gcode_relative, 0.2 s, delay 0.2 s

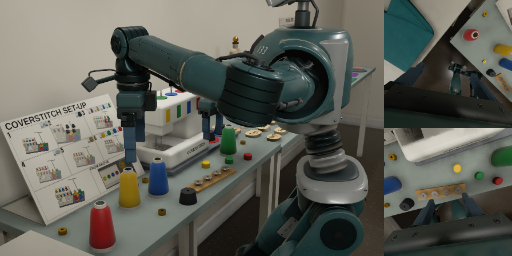R 285 -210 151, 1 0 -100, -39 -92 0, 66. L 356 356 297, 0 -1 -100, 17 -99 1, 110. Base. Camera 69 1170 599, 19 -94 -30, -98 -20 0

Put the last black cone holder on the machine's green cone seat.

T1 G91 G1 X7.5 Y45.9 Z0.2 A0.2 B0.2 C0.4 S65.8
